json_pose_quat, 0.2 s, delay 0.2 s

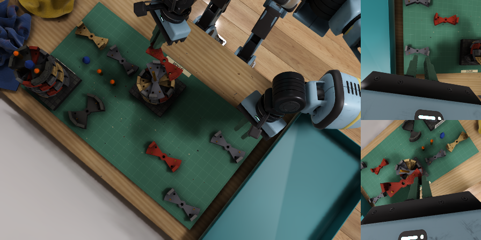R 451 -33 226, 40 -16 -90, -39 -92 -1, 7. L 481 286 161, 42 -9 -90, -20 -98 1, 18. Base. Camera 689 250 1080, -14 -12 -98, -63 77 -1
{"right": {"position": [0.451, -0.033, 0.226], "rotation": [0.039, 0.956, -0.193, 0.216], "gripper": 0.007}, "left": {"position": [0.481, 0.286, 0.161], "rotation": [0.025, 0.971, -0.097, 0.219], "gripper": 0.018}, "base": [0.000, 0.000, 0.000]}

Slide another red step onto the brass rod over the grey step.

{"right": {"position": [0.460, -0.031, 0.226], "rotation": [0.044, 0.952, -0.209, 0.217], "gripper": 0.000}}
